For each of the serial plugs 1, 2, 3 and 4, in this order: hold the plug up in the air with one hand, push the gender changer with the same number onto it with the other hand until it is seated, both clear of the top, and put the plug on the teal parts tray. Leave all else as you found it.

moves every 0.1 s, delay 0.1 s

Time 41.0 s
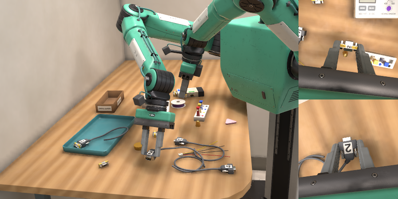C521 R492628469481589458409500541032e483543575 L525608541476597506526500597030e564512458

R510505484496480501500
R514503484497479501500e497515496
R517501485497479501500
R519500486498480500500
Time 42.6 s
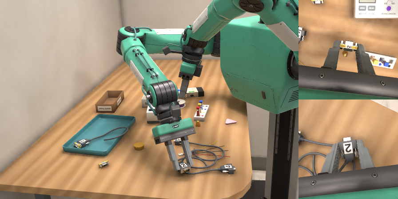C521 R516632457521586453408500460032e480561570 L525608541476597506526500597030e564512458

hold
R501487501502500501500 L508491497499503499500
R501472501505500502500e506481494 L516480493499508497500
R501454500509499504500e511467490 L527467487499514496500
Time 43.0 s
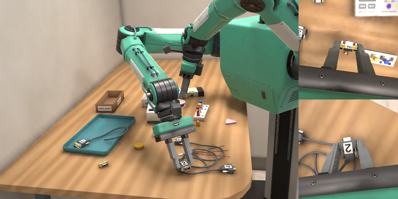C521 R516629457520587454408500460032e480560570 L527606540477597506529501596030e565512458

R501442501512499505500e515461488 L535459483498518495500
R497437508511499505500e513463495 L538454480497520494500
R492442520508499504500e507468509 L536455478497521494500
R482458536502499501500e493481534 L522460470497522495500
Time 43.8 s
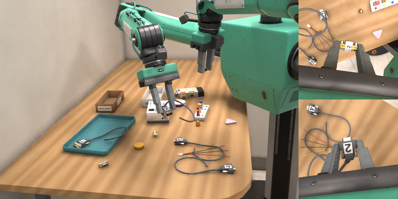C521 R505596480518591463410500456032e480541588 L540580515491599510575500567030e587519429

R474499555491497495500e490526571 L457521457502508503500
R483499538493497496500 L456521457502508503500
R493499518495498497500 L456520457502508503500
R499500504 L456521458503508503500e496529489
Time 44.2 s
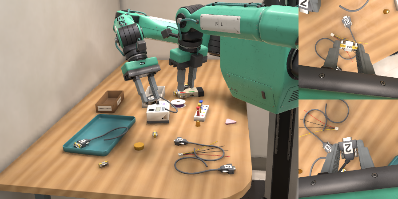C521 R495596499526585453412500452032e474550616 L522588498490598516582499557030e588533419

L457520464503507503500e492525494
L465515481502505502500e487517500
L476509496501503502500
L488503503
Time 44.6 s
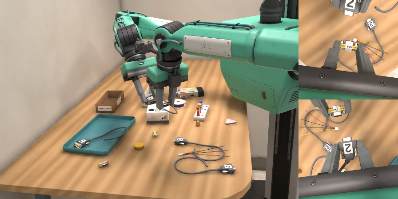C521 R495596499526584453412500452032e474552618 L506595487489597521587499549030e585543416

hold
hold
hold
hold
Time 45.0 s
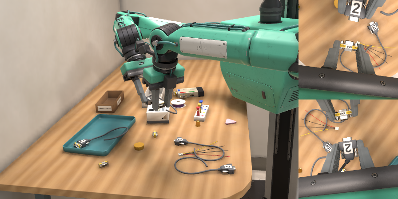C521 R495596499526584453412500452032e474552618 L504595487488597521588500548030e583544416

hold
hold
L496500508501500500500
L492501515502500501500
L492502517
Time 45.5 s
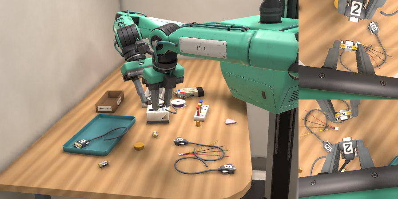C521 R495596499526584453412500452032e474552618 L503595488488597522587500548030e582544417

L495501512501500501500
L498500509
L498499506
L499499505
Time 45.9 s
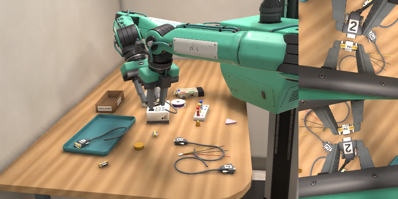C521 R495596499526584453412500452032e474552618 L501596493487596523588500548030e578545419

L499499504
L498499505
L497499507
R502499500499500500500 L497499508e494499505
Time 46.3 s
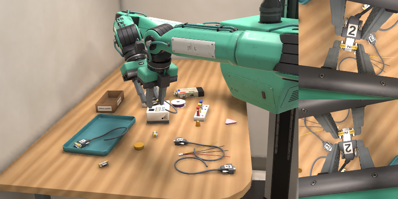C521 R494596499526584453412500452032e474552618 L500596495487596523587500548030e577545420

L497498509e494497506
L496498510
L496499510
L497499508
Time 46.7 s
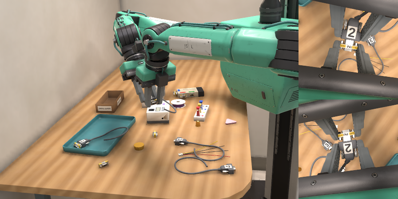C521 R494596500525585453412500452032e474552619 L499596497488597522587499549030e575543422

R505499495
L501499502
L503499499
L504499496
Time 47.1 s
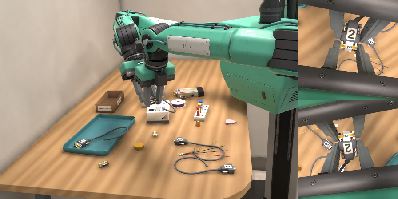C521 R494596500525585453412500452032e474552619 L498596497488597522587500548030e574543422

L504499495
L503500496
hold
hold
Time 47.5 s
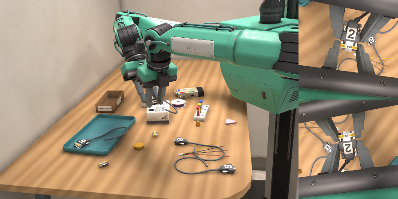C521 R495596499526584452412500452032e474552618 L499596496487596524588500548030e576544420

hold
hold
L501499499500500500514
hold
hold
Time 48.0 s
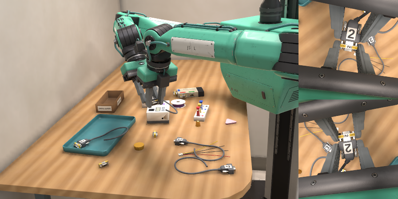C521 R495596499526584452412500452032e474552618 L499596496487596524588500548036e576545420

hold
R498499505500501500500 L504498495499500500506
R492500514500503500500 L510496487
R485500523500510500500 L520496482502495501500
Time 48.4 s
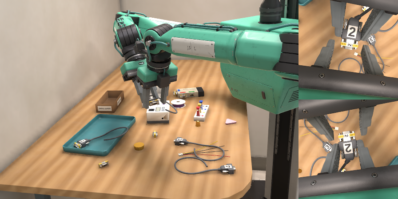C521 R494596499526584452412500452032e474552619 L500596495487596524588500548050e577545420

R477501529500522500500e508494536 L535499482505487504500e544503474
R473501528500532500500e511487536 L545505490508479506500e553504472
R473501523500537500500 L546511507509474508500
R473503519500539500500 L537514518509475508500
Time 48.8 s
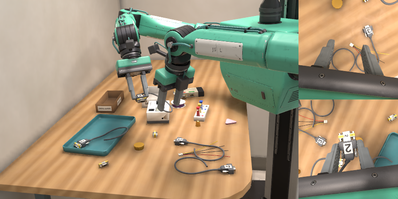C521 R485597510512584446402500479032e477550633 L512596488478594526578501562050e593545411

R473504518501540500500 L525512518506482506500
R473503519500540500500e507484505 L514507511504489503500
R473502519500540500500e505485500 L507503505
R474502519500540500500e503487494
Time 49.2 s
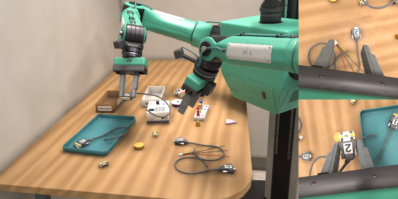C521 R473598518481584449406500535032e481544639 L524601494462589527558500581050e603547407

R474503518500540499500e501488488
R474503518500540499500
R474502519500540500500
R474502519501540500500
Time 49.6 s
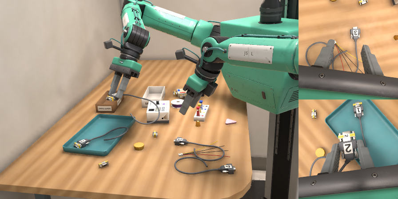C521 R462600525457584467440501580032e482539636 L524601495462589527557500582050e603547407

R475502519501540500500e497491475
R474505519500540500500e497493474
R475509518500539500500e496497473
R478522516500534500500
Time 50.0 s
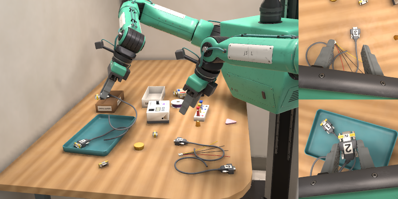C521 R451601533446584496494501600032e481536627 L524601494462589527557500582050e603547407

R485539512500525500500
R492546507500515500500
R497538504
R500523501e496510493
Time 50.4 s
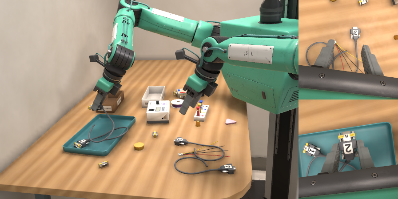C521 R444615538449584517531500595032e477542618 L524601494462589527557500582050e603547407

hold
R502501500500500500500
hold
hold
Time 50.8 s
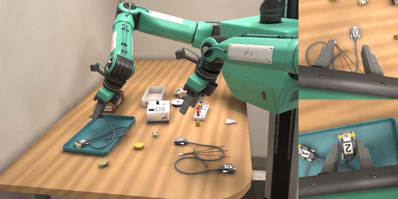C521 R443621538449584517533500595032e476544617 L524601495462589527557500582050e603547407

hold
R500507499
R500516499
R500525499
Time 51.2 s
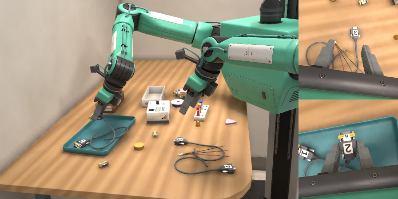C521 R443624538449584518533500595032e476545617 L524601495462589527557500582050e603547407

R500527499
R500522500
R500515500e498506494
hold
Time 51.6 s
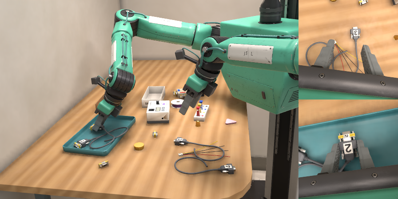C521 R443634538449584518533500595032e474551614 L524601494462589527557500582050e603547407

R501501500500500500511 L501499501
R501500501500500500500
R501500501
hold
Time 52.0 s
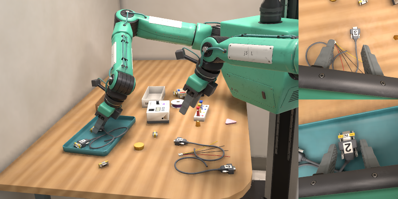C521 R443635538449584518533500595043e474551613 L524601495462589527557500582050e603547407

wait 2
R501486500500500500505 L498504506500497502500
R501472500 L494510513501493503500
R501454499500497500500 L491521522502489504500e472499511
R501446496500492499500 L489531526502486505500
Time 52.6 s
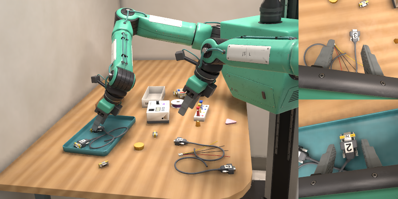C521 R443630537449584518533500595048e475548614 L523603497459588526554500584050e600547408

R502451487499481498500e508480512 L492540523502488505500
R504466478499470496500e506488512 L497542515502491504500
R505481471500463496500e502498510 L501534506
R506492470501461495500e499506507 L503521502
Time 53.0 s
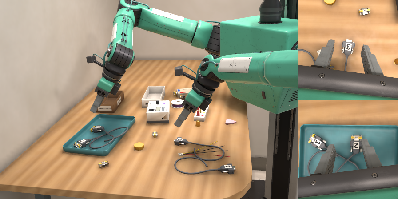C521 R444611532449586504507500600048e478540620 L519619506450584521539500592050e586552412

R506498470501460495500e497510504 L502510500
R506498471501460495500e496512501
R505497471502460496500e495513496
R506497470503460497500e494514489
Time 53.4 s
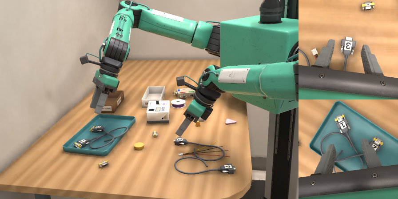C521 R446609520461590479453500588048e477543623 L520625506449584521538500593050e584556412

R506498470504460497500e494513483
R506498471504460497500e494513478
R506498471504460498500
R506498471504460499500
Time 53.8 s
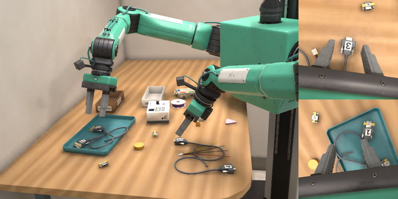C521 R448609507482593467412500548048e475548617 L520625506449584521538500593050e584556412

R505498471505460500500
R505498471505459500500
R506499470505460501500e502509452
R506504471505462502500
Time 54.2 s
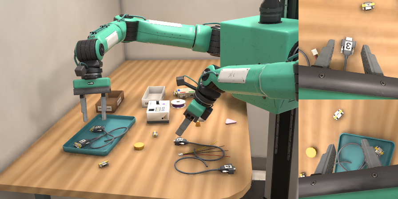C521 R450608495503595469400500492048e474555602 L520624506449584521538500593050e584556412

R508518472504467503500
R509534475503474502500
R507536483501486501500
R505527491500495501500
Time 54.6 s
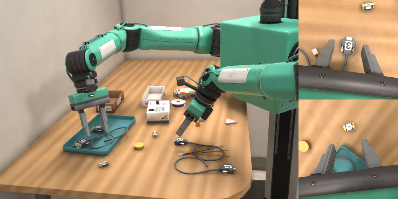C521 R453616483514597479416501447048e476561583 L520624506449584521538500593050e584556412

R503513498
R502504500
hold
hold
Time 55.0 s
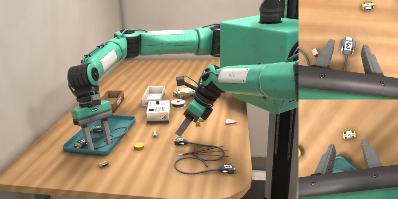C521 R454624480514597480418500443048e476565580 L520624506449584521538500593050e584556412

R500508500e501503496 L503507501
R501518498e501508493 L504514501
R502526496500501500500e501514491 L502521502
R502529495e502517493 L497522503499500500500
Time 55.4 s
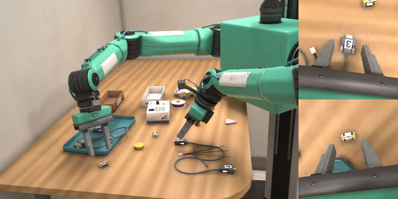C521 R455629480514597480418500443048e476566579 L520628506449584521538500593050e584558412

R502525496e502515493 L495519504
R503516498 L495512504
R502506499 L498505503
hold
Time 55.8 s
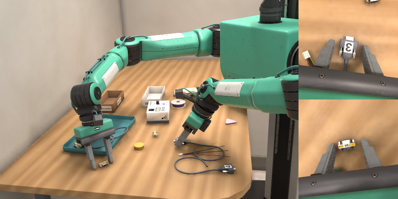C521 R455638478514597480417500443048e476571577 L518635507449584520538501593050e580563413

hold
R501500500500500500460 L500500500500500500460
R501500501500500500460 L500500500500500500460
R501500501499500500466 L501499500500500500460
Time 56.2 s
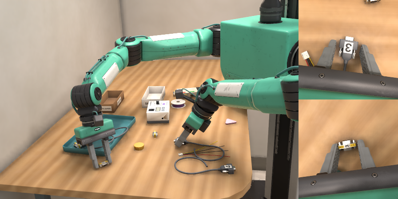C521 R455638478514597480418500443030e477572577 L518635507449584520538501593034e580564413

L501499500500500500490
L500499501500500500490
L500499501500500500490
hold
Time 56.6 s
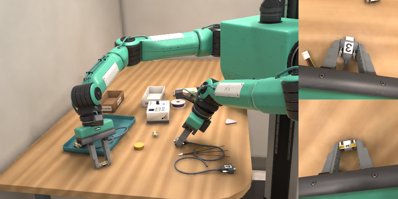C521 R455638478514597480418500443030e476572577 L518635507449584520538500593032e580564413

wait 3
R501489501 L501488501499500498500
R501476501 L500475501499500495500
R501457502 L500456501498500492500
R501445506e502472502 L500444501496500490500e502453511
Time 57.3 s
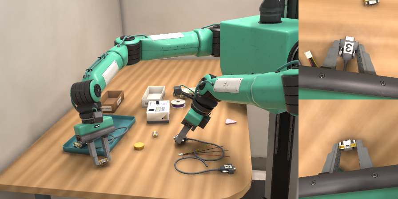C521 R455634478514597480418500443030e476570578 L518631507452586520538500593032e580559414

R501442518501501500500e499469514 L498437502495501490500e503451514
R502448532501502500500e497472529 L493438502496503490500e501461514
R502461546500502500500e494480545 L478447502498509494500e496479512
R502472555500503500500e494486554 L461461502500516499500
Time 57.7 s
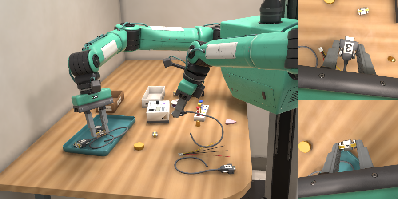C521 R456612485513597480417500445030e476558585 L517607507465592515539500592032e581540419

R502479560500503499500e496491558 L448478501502521503500
R503482561501503499500e499494557 L443491501504523506500
R504483559501503499500e503494556 L442498500505523508500
R505483554501503500500e505495549 L442499501506523508500
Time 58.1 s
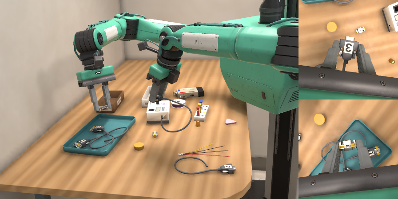C521 R456602508512597479414499449030e474552610 L497596508469592526563499578032e575543422

R508486536501503500500e505496532 L443500503507522507500
R509492516 L447500506506520506500
R507497503 L460501509504514504500
L476500511502507502500
